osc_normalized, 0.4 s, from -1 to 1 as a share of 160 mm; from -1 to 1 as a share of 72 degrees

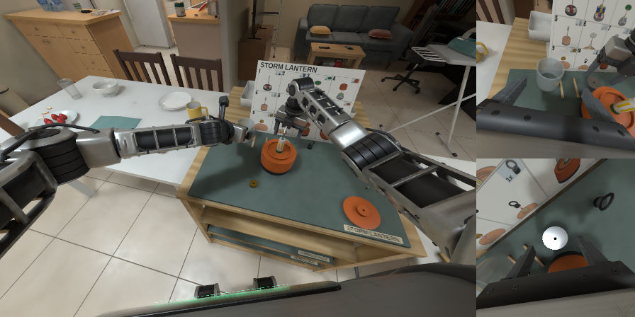R 583 -260 867, 1 -1 -100, -67 -75 0, 82. L 576 -64 936, 70 -46 -55, -55 -84 0, 107. Base. Head -6 51. Camera 116 -8 1327, 63 -7 -78, -11 -99 0

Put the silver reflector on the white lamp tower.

[0.005, -0.009, -0.047, 0.003, 0.014, -0.009, -0.49, 0.375, -0.144, -0.065, -0.007, -0.011, -0.020, -0.94, 0.000, 0.000, 0.000, 0.000, 0.000]
